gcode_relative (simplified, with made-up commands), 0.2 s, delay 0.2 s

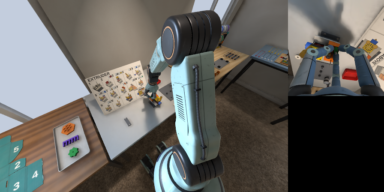R 393 -166 861, 1 -1 -100, 99 -17 1, 16, tips 0 -16 147, 14 8 147, -14 8 147. Base. Head -36 51. Camera 37 165 1463, 51 -37 -78, -59 -81 0

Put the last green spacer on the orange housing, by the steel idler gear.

G91 G1 X-0.1 Y0.0 Z21.2 A0.0 B0.0 C0.0 S16.5
